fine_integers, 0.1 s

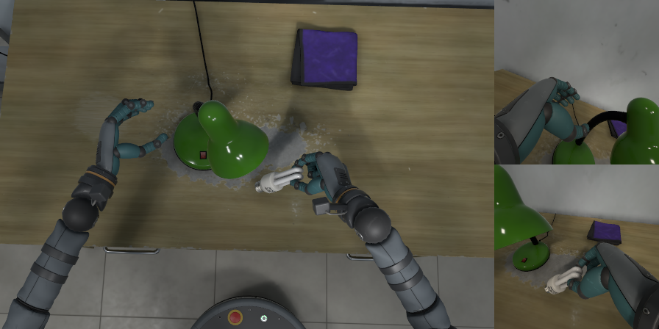R 503 -83 116, 4 59 -81, 100 -7 0, 6, tips 16 32 124, 16 60 125, 6 46 62, -10 43 55, -22 42 51. L 584 202 198, 49 -79 -37, -87 -44 -22, 52, tips 15 -13 124, 21 -80 125, 4 -80 125, -12 -81 122, -27 -83 109. Camera 304 15 1177, 20 0 -98, 3 -100 0
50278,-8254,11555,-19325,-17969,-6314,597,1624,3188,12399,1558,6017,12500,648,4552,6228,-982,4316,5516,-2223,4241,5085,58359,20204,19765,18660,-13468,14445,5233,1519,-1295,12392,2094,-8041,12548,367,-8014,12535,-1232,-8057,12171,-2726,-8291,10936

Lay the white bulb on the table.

50297,-8178,9706,-19328,-17964,-6315,0,1813,4497,12001,1755,4811,12115,644,4557,6250,-1019,4369,5549,-2185,4264,5055,58365,20225,19749,18656,-13464,14441,5248,1527,-1333,12366,2089,-8085,12563,370,-8033,12539,-1228,-8044,12177,-2714,-8289,10937
